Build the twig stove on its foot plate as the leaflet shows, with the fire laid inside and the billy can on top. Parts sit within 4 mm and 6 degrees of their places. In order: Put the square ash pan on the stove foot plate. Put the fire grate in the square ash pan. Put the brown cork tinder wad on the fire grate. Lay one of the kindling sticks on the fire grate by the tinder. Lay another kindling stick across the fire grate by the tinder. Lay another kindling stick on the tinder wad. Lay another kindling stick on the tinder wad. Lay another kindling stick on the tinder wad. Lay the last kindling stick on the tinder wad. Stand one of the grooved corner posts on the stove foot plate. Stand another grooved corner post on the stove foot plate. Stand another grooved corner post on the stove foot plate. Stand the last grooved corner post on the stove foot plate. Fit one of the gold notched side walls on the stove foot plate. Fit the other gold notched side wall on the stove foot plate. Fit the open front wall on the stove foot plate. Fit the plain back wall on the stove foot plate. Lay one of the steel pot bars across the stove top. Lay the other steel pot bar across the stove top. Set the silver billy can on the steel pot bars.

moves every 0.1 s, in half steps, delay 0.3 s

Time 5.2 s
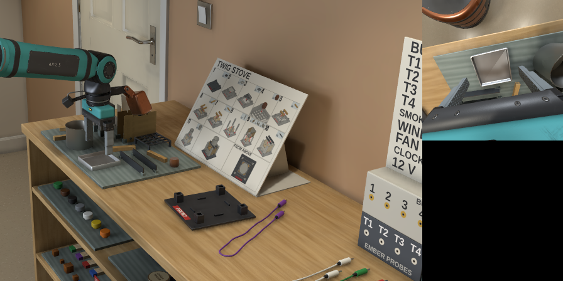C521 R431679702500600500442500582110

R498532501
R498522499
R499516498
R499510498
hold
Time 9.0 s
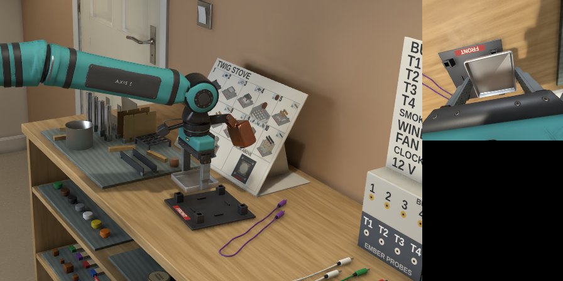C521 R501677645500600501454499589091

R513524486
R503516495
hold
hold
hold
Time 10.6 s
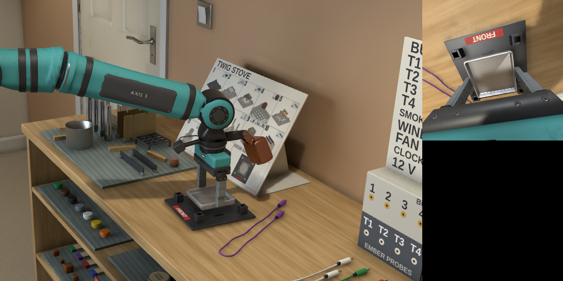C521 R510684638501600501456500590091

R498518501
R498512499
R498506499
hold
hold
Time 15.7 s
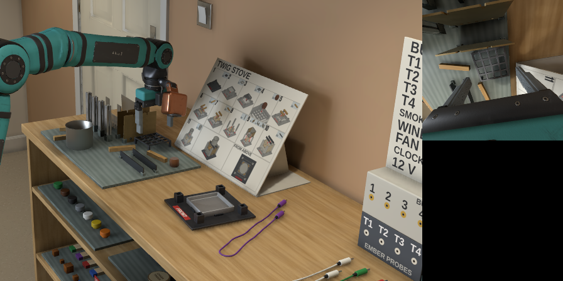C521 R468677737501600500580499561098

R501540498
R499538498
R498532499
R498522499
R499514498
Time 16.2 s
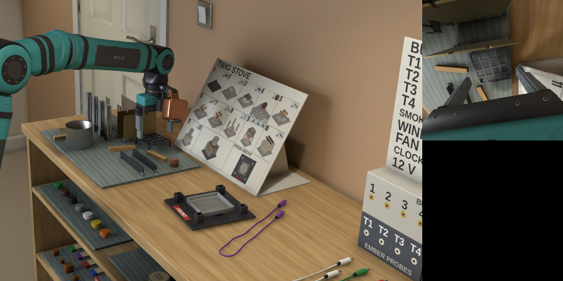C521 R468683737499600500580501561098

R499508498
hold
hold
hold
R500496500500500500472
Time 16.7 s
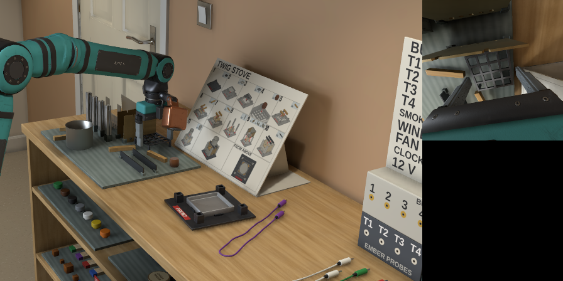C521 R468687737499600500580501561098

hold
hold
R498498499
hold
hold
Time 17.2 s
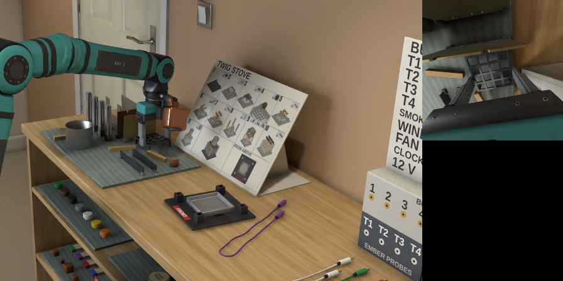C521 R468687737499600500580501561081

R499490498
R499480498
R502466491
R505458482500502500500
R514452461
R525452439500504500500
R534456414500504500500
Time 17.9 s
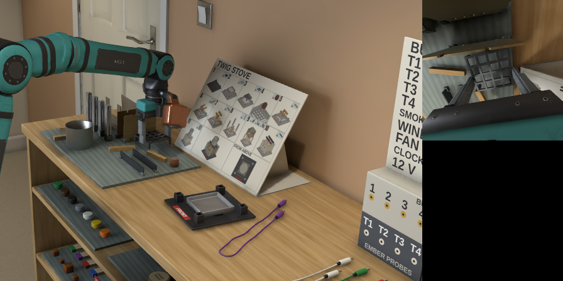C521 R469684736499600500580501560081

R542460395500506500500
R547468383499506498500
R550474378499506498500
R549480377499506498500
R549482377500508500500
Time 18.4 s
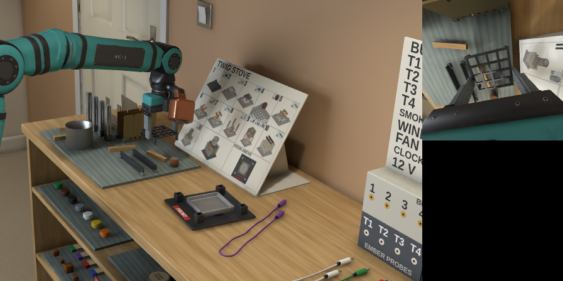C521 R475676721499600500581501558081

R549486377
R549490377499506498500
R549492377498506499500
R548494375498508499500
R549498377498508499500
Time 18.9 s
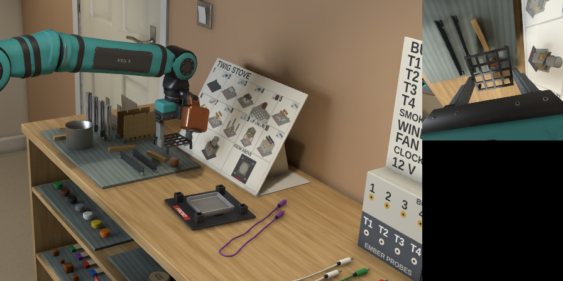C521 R487672693499600501584500554081

R549498377499508498500
R549502377499506498500
R549504377499506498500
R549510377498506501500
R548512379498506501500
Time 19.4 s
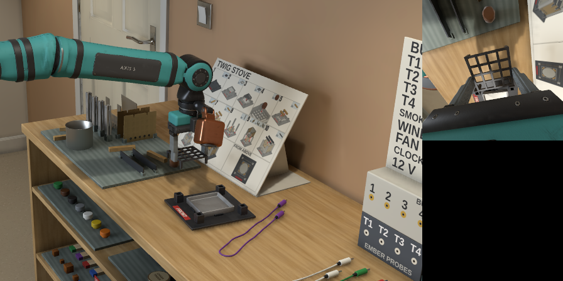C521 R498672667500600501587500549081

R544516388498506499500
R539520400498506499500
R530524421
R523526442
R513526465499502498500
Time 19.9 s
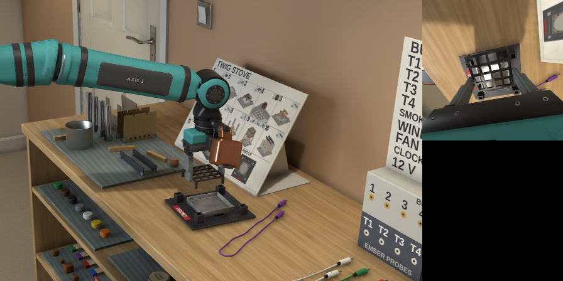C521 R507675645500600501589500546081

R503522482
R498514494
R498504499500500500500
hold
hold
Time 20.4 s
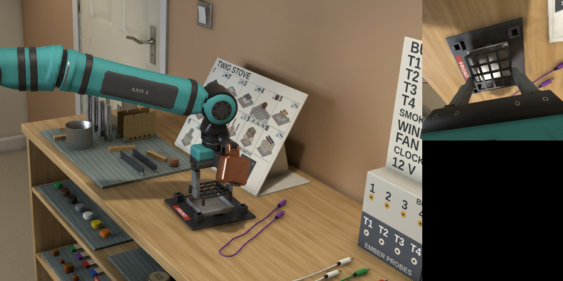C521 R511681635500600500590500544081

hold
hold
hold
R496496501
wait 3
R498506501
R501514502
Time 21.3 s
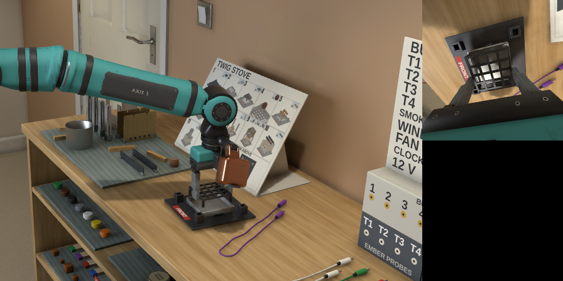C521 R511681635500600500590500544081

R501520502
R498520501
R498518499
R498514499
hold
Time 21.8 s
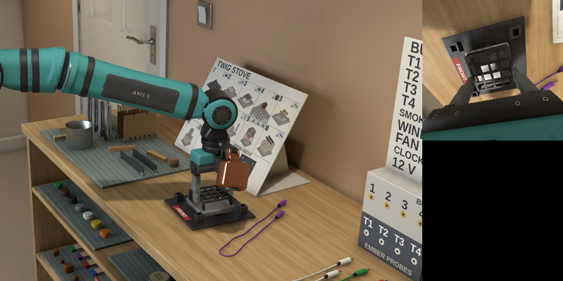C521 R511684636500600500590500544081

hold
hold
hold
R498496501500500500511
hold
hold
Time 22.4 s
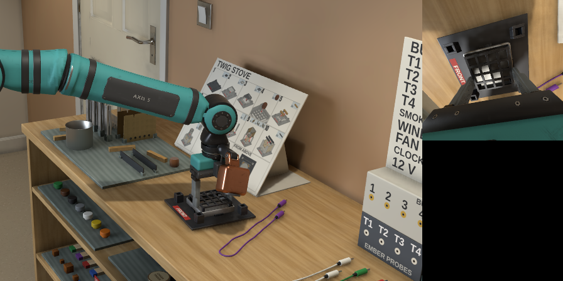C521 R511686636500600500590500544081

hold
R496492499
R496480499
R495468505
R492462515
R485462535500498500500
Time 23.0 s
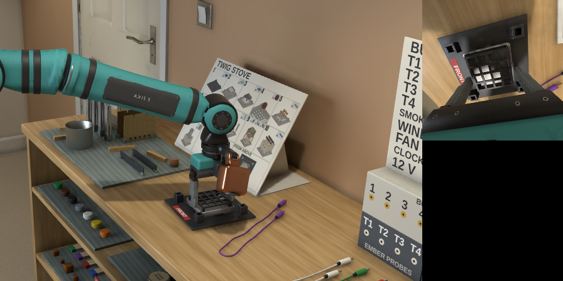C521 R511686636500600500590500544092

R473462559500496500500
R465464584
R455468601502496499500
R450474613502494499460
R448478620502494499460
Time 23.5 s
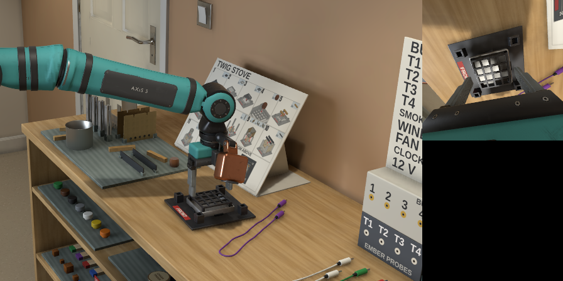C521 R509679642500600500589500545092

R449484622500494500460
R449488624500494500479
R449492624502494501500
R447494624502494501500
R448500620502494501500
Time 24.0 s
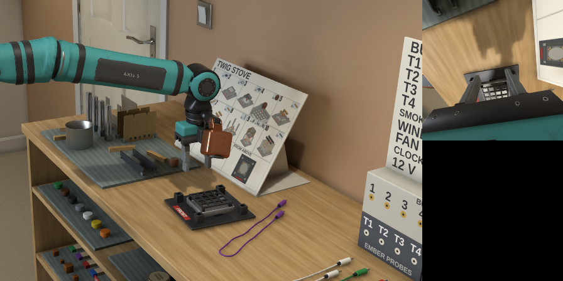C521 R499674666500600500587500549044

R451504615502494499500
R457510601
R465516582502496499500
R474522557
R484524533501498502500
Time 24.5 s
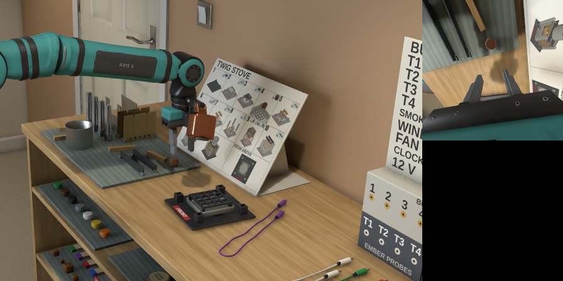C521 R488674691500600500585500552044

R492520515
hold
hold
hold
hold
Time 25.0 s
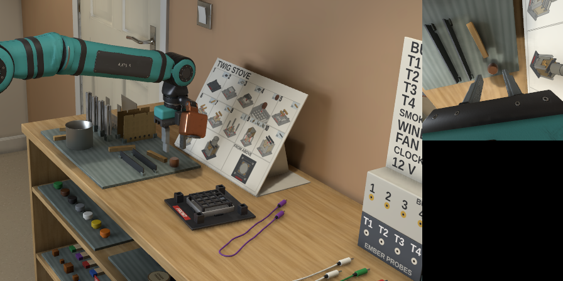C521 R484679701500600500584500554044

R499510498
R499522498
R499536498
R499540498
R498538499
R498532499
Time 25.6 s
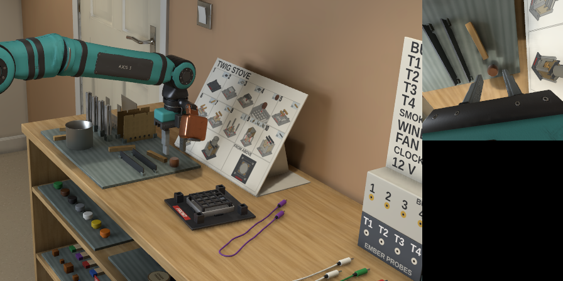C521 R484681701500600500584500554044

R498522499
R498516499
hold
hold
hold
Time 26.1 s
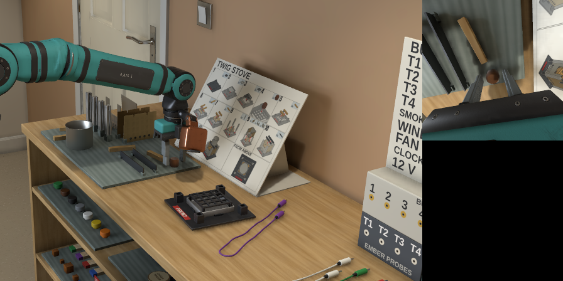C521 R484689701500600500584500554044

R500498500499500498468
hold
hold
hold
hold
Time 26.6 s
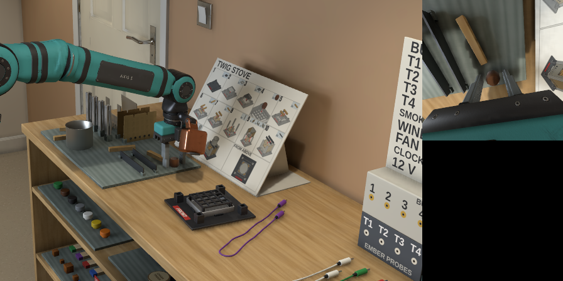C521 R484690701500600500584500554029

hold
hold
R498490499
R497480497
R501470489
R506462478
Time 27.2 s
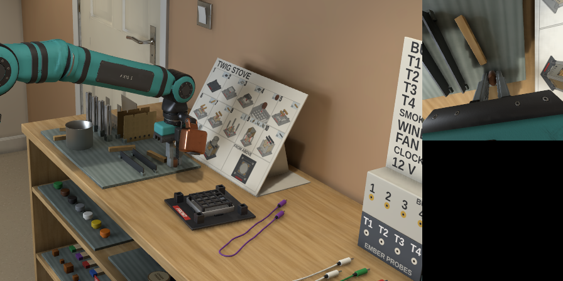C521 R485690701500600500584500554017

R515460456500502500500
R525458433
R533460410500504500500
R541462393500506500500
R544466382500506500500
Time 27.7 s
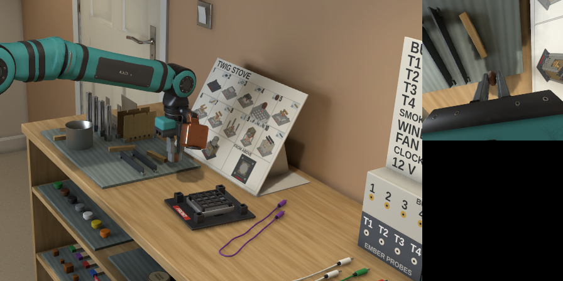C521 R486684698500600500584500554017

R545470378499506498500
R545474378499506498500
R545476376498506499500
R547480375498506501500
R547486377498506501500
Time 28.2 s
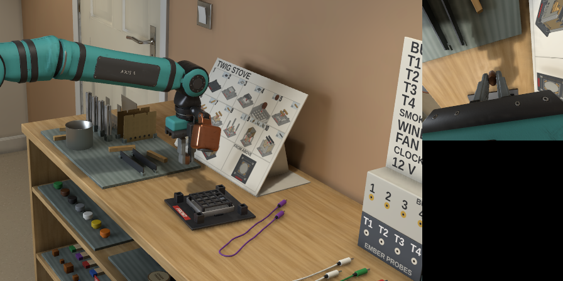C521 R494677677500600501586500550017

R545492384498506499500
R538498396498506499500
R531506417
R522514438
R514520461499502498500
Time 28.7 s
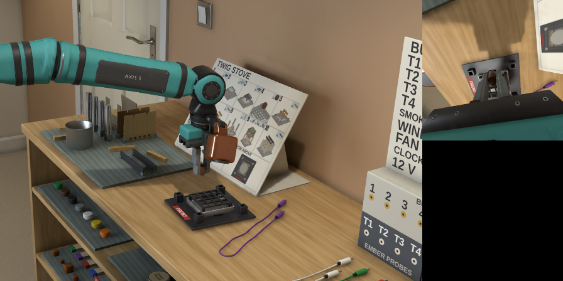C521 R506674649500600501589500546017

R505520480
R500514492
R498506499
hold
hold
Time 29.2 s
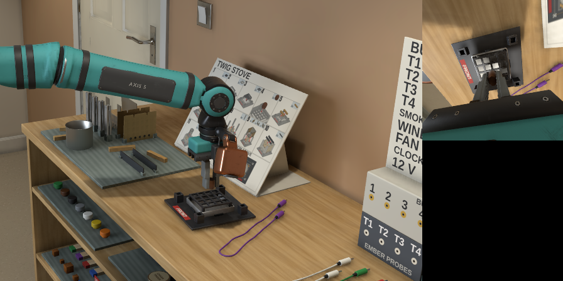C521 R510677638501600501590499545017

R498506501498500501500
R498514501
R499522502
R498522501
R498518501
R498514499
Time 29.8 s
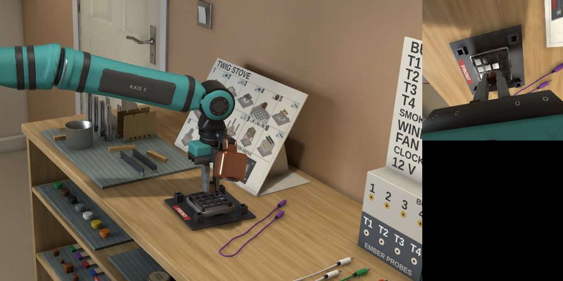C521 R510680638500600500590500544017

hold
hold
hold
R496498501500500500521
hold
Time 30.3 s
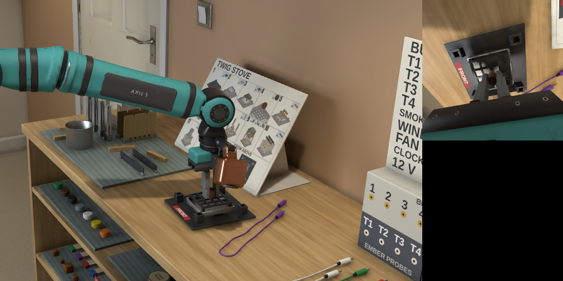C521 R510683638501600500590500544017

hold
hold
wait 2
R498484499
R498472499
R496458501
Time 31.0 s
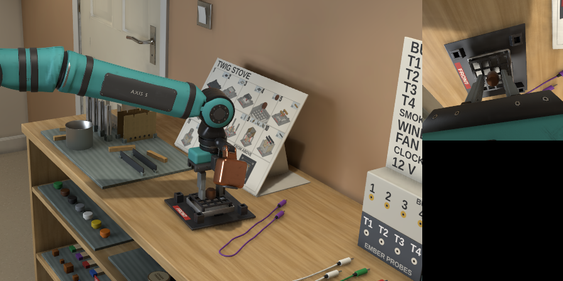C521 R510683638500600500590500544038

R495452505
R488454524500498500500
R477458544500494500500
R464468572500490500500
R453472594500488500500
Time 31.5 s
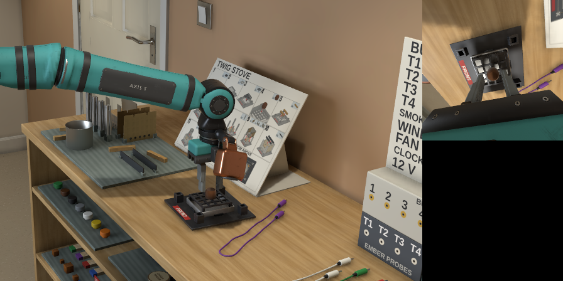C521 R509676639500600500589500545038

R445480610500486500500
R441484618500486500490
R440490622502484499500
R440494622502484501500
R438498623502484501500
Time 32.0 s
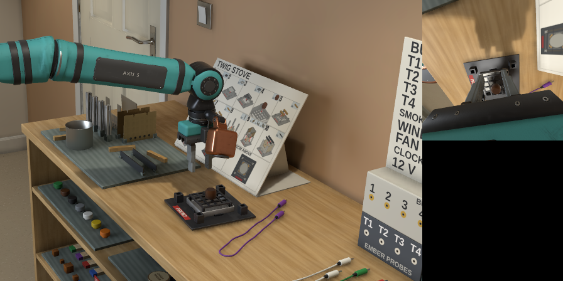C521 R500671659501600499585500552035

R438502623502484501500
R438506623502484499500
R440512622502486499500
R443516617500486500500
R447520610501486502500
